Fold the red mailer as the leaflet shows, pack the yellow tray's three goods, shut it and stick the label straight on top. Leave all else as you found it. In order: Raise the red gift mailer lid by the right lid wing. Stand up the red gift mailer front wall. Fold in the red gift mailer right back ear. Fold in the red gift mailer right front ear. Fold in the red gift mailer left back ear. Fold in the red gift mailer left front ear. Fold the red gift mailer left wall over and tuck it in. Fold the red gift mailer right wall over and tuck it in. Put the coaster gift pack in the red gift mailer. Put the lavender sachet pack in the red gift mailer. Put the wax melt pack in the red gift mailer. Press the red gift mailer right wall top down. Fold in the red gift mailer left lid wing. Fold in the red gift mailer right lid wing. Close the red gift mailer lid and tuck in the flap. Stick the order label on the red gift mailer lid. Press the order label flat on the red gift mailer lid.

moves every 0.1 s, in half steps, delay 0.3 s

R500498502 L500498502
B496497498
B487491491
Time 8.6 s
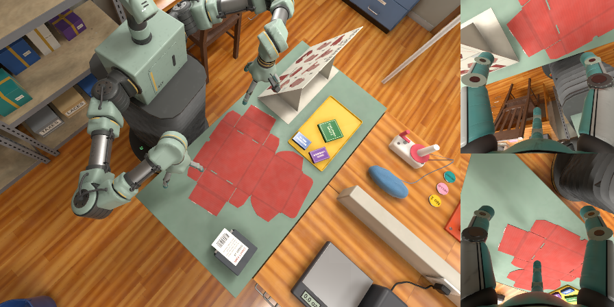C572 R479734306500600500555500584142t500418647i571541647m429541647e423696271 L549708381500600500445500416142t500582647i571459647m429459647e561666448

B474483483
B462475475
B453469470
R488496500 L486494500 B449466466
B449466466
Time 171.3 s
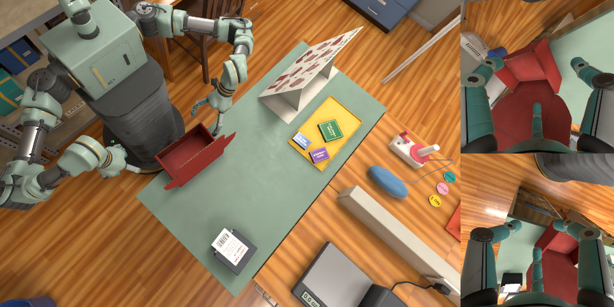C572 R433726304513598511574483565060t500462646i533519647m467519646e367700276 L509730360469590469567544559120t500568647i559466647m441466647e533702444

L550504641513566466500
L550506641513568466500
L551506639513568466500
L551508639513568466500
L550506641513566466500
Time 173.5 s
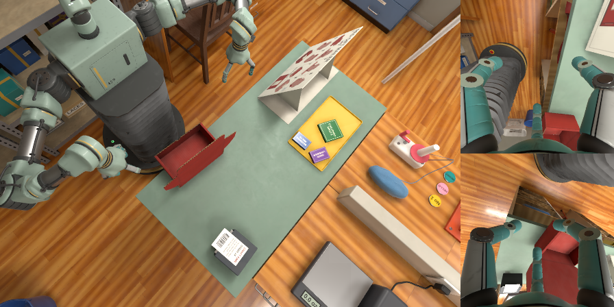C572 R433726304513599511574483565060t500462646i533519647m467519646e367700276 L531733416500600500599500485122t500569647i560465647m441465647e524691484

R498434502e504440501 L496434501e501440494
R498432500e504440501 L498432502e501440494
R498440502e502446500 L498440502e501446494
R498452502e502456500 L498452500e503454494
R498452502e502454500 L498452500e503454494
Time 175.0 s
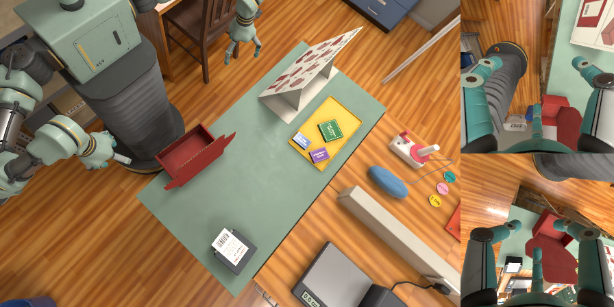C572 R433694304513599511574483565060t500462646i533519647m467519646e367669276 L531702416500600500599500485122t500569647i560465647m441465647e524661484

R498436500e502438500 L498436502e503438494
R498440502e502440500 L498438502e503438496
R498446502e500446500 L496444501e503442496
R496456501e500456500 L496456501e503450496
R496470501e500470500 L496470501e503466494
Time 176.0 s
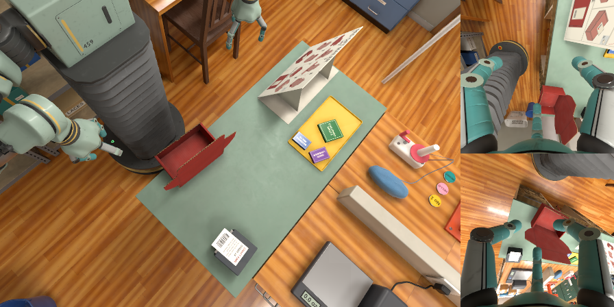C572 R433674304513599511574483565060t500462646i533519647m467519646e367648276 L531681416500600500599500485122t500569647i560465647m441465647e524639484

hold
B500503496
B500510485
B501520470
B501531455
L507500507500500500500 B502540443
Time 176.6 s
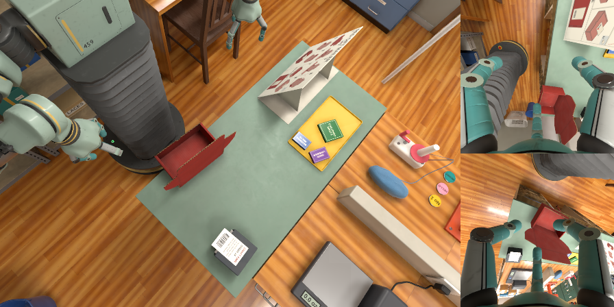C572 R432674304513599511575483564060t500462646i533519647m467519646e366648278 L531681415500600500599500484122t500569647i560465647m441465647e526639483

B503546433
B504551426
B504554421
B504554421
B504551424
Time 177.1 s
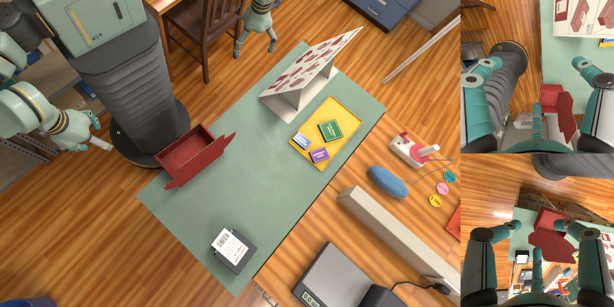C572 R425673312515599508585483550060t500462646i533519647m467519646e354648300 L543681403500600500594500466122t500569647i560465647m441465647e552639469

L496496501 B503547431
B502541440
B502533452
B501523466
B501512481
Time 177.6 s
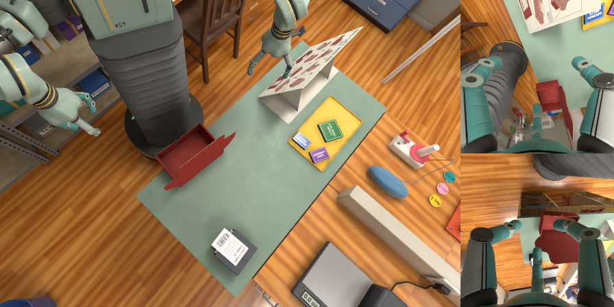C572 R419674324516599505594483528060t500462646i533519647m467519646e347648325 L555681384500600500583500445122t500569647i560465647m441465647e576639448

B499506490
B495508485
B489516471
B485526455
B481534443
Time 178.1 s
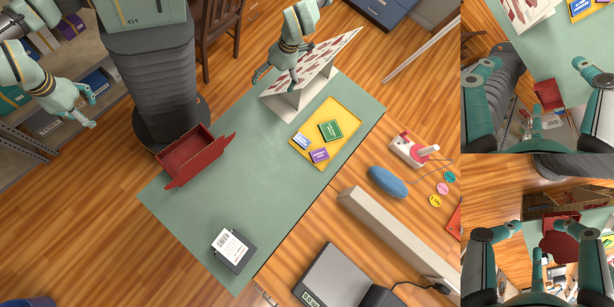C572 R416674329517599503597483518060t500462646i533519647m467519646e344648339 L558681374500600500577500436122t500569647i560465647m441465647e586639436

B478540433
B476544426
B475547421
B475547420
B476544424
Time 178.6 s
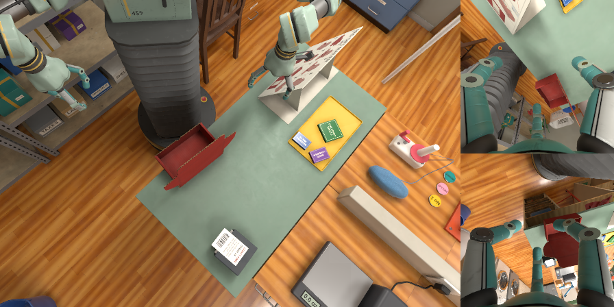C572 R408673349517599500599483500060t500462646i533519647m467519646e340648375 L556681367500600500564500423122t500569647i560465647m441465647e597639420

B478540430
B481535440
B484528452
B489520466
B494511481
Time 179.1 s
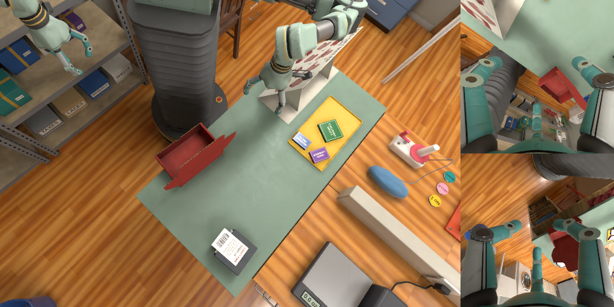C572 R404674377516599495595483474060t500462646i533519647m467519646e345648419 L551681356500600500542500409122t500569647i560465647m441465647e604639397

hold
hold
hold
hold
hold
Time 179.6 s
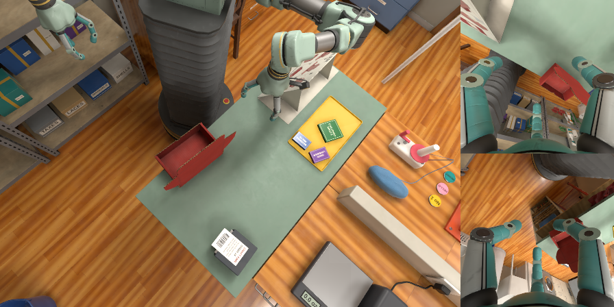C572 R404674385516599494592483466060t500462646i533519647m467519646e348648430 L549681352500600500534500406122t500569647i560465647m441465647e605639391

hold
hold
hold
hold
hold
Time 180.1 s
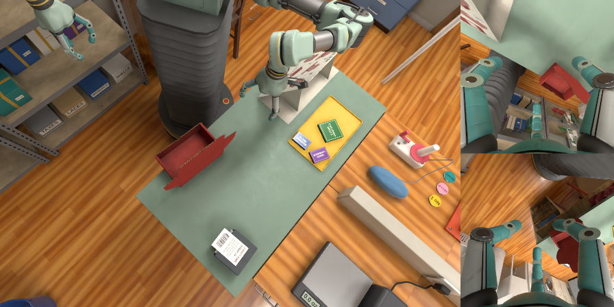C572 R404673386516599494592483466060t500462646i533519647m467519646e348648430 L549681353500600500534500406122t500569647i560465647m441465647e605639392

hold
hold
L508502501t500499500i499501500
L542524486t500496501i496502501m503502501
L581552471t500492501i491505501m508505501
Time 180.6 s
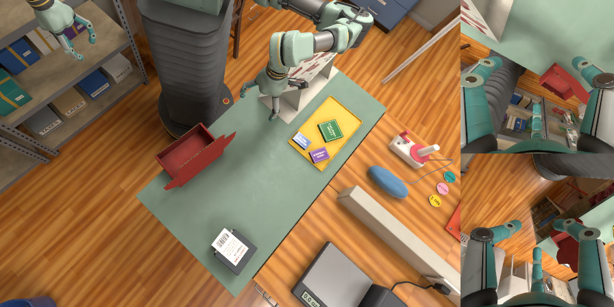C572 R404674385516599494592483466060t500462646i533519647m467519646e348648430 L549681352500600500534500406122t500569647i560465647m441465647e605639391

L613574458t500498500i497502500m502502500
L628584454t500503499i503499499m498499499
L632584452
L632584454
L633584463
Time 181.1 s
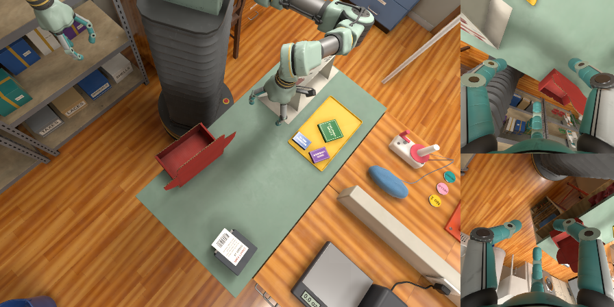C572 R404674386516599494592483466060t500462646i533519647m467519646e348648430 L561689347500600500534500406111t500564647i554469647m445468648e611645398

L632586470
L633586487
L635586503
L634584523
L632584539
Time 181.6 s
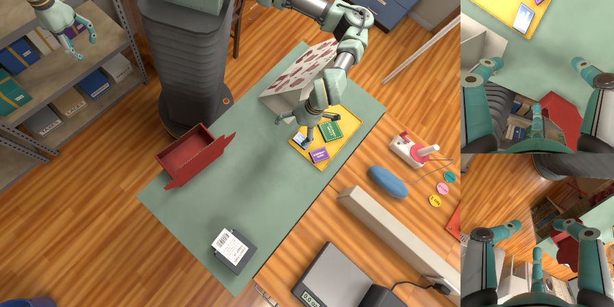C572 R404674385516599494592483466060t500462646i533519647m467519646e348648430 L586705339499600501534501406119t500568646i559467646m442466647e614650404

L626582554
L622580566
L621576572
L620576576
L620576576
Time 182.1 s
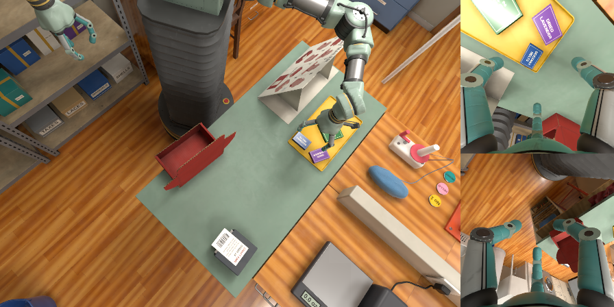C572 R404674386516599494592483466060t500462646i533519647m467519646e348648430 L616726344499600500534501406119t500568646i559467646m442466647e620655415

L615572573
L583550554
hold
hold
hold
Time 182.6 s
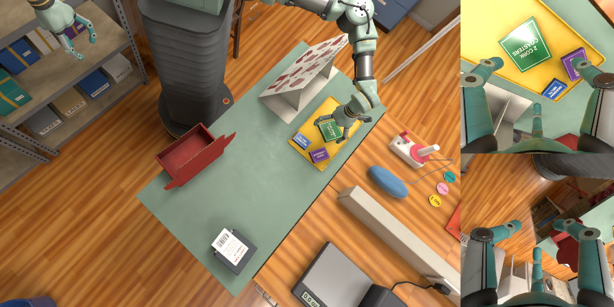C572 R404674386516599494592483466060t500462646i533519647m467519646e348648430 L640742359499600500534501406119t500568646i559467646m442466647e622656422

L498496502
hold
hold
L503526505500502500500t500501500i501499500m498499500
L507552505
